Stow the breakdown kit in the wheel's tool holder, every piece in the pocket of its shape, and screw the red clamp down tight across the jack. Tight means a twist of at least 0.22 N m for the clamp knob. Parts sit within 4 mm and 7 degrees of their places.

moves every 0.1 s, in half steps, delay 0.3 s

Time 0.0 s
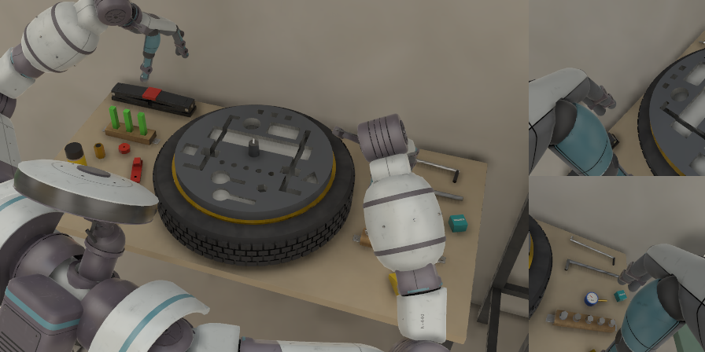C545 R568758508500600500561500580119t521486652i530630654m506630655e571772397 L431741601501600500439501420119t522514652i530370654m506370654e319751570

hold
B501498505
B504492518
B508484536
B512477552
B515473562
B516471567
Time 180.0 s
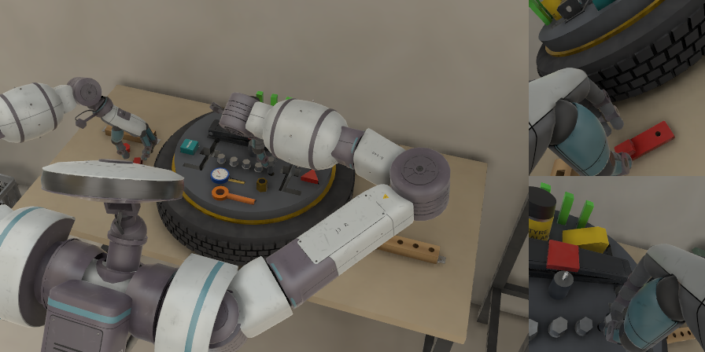C545 R501786558500600501574500567004t522540653i524573655m509556578e575725472 L399827607501600500400501495035t521470653i530414654m506414654e290767533

R502502501501502498500 L498502499
R503506502504502498500 L497508501501500503500
R502510501 L497512501
R501512498 L498512499
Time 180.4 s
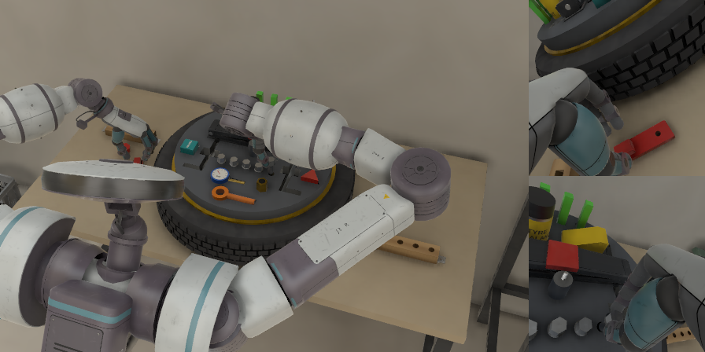C545 R501786558500600501574500567004t522540653i524573655m509556578e575725472 L399827607501600500400501495035t521470653i530414654m506414654e291767533

R501512498500502500500 L498510499
R500510500 L500510500
R499510502 L500512500
R500512500 L500512500
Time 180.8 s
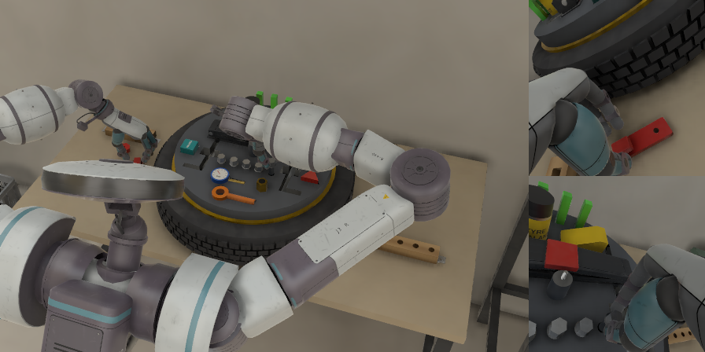C545 R502788558501600502575498566004t522540653i524573655m509556578e575726472 L398830607500600500400500495035t521470653i530414654m506414654e291767533

R500512500 L500512500
R500510500 L500510500
R500510500 L500508500
R500512500
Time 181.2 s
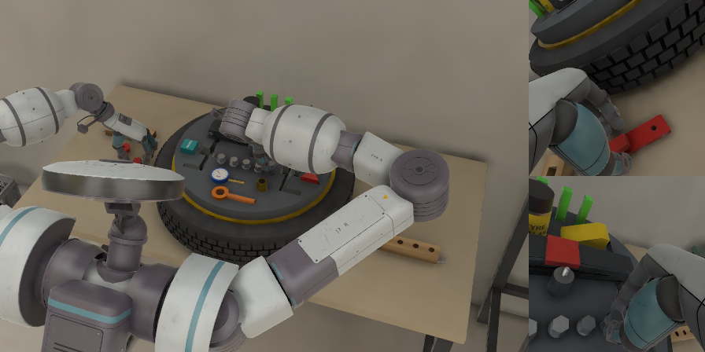C545 R502791558501600502575498566004t522540653i524573655m509556578e575727473 L398832607500600500400500495035t521470653i530414654m506414654e291768533

R500512500
R500512500
R500508500e500500500
Re498494499
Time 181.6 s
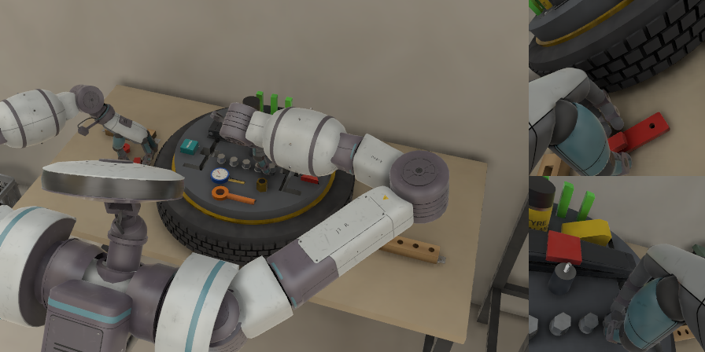C545 R502793558501600502575498566004t522540653i524573655m509556578e576729473 L398834607500600500400500495035t521470653i530414654m506414654e291769533

R500500500e499502502
hold
hold
hold
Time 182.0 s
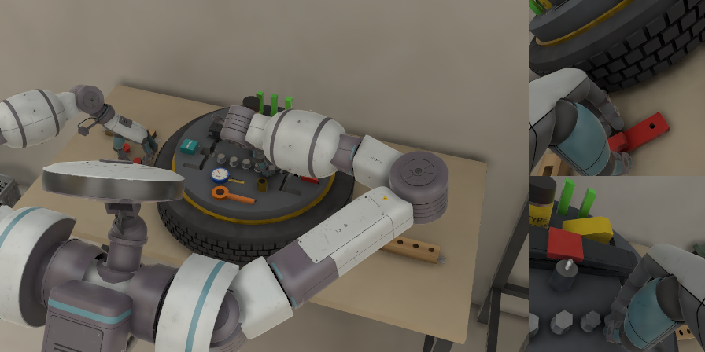C545 R502795558501600503575498566004t522540653i524573655m509556578e576729474 L398833607500600500400500495035t521470653i530414654m506414654e291769533

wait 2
Rt502510498i502489497 Lt500497500i500502500m500502500
Rt500502499i500497499 Lt500495500i500504500m500505500
Rt500499500i500501500 Lt500495500i500504500
Lt500495500i500504500m500505500
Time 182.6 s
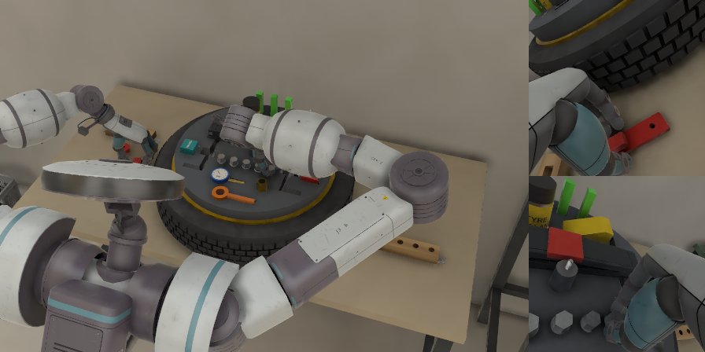C545 R502795558501600502575498566004t522540653i524573655m509556578e576730474 L398833607500600500400500495035t521470653i530414654m506414654e291769533

Rt501500500i500501500 Lt500496500i500504500m500505500
Rt500499500i500501500 Lt500496500i500504500m500505500
Rt500496500i499503500 Lt500496500i500504500m500505500
Rt500493500i499508499m500499505 Lt500496500i500504500m500505500
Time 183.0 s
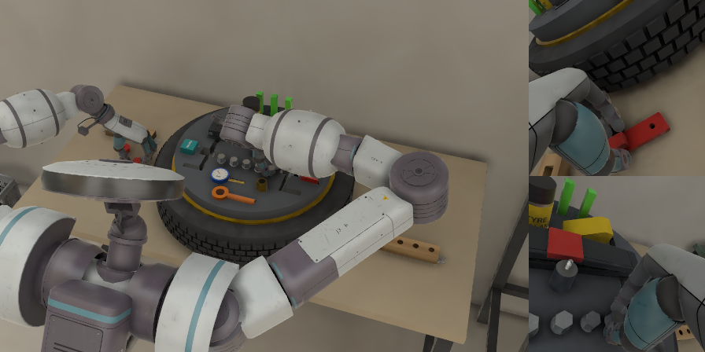C545 R502795558501600502575498566007t522538653i524575655m509556578e576730474 L398833607500600500400500495025t521465653i530419654m506419654e291769533

Lt500501500i500504500m500500499
Rt500498500i500505500m500499510 Lt500492498i500504499m500503499
Rt500501500i500501500 Lt502480494i500510496m500506497
Rm500501505 Lt503469488i500517493m500510496
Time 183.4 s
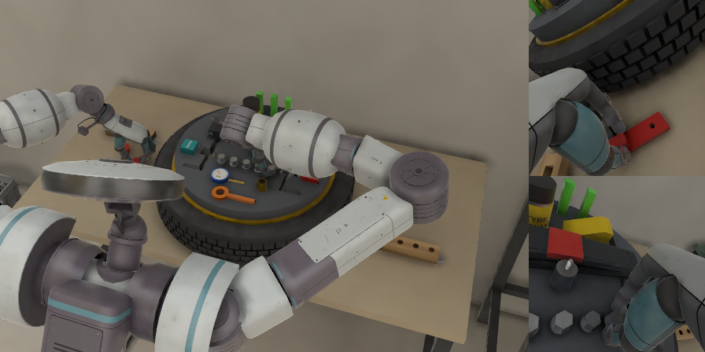C545 R502795558501600502575498566012t522535653i523578655m509555579e576730474 L398833607500600500400500495017t522462654i530423655m506424655e291769533

R500494500m500500503 L500492500t503469488i499518493m501510496
R501474498m500500503 L500470500i499519493m501511496
R501450498m500500503 L505442498
R503424499 L520416497500502500500
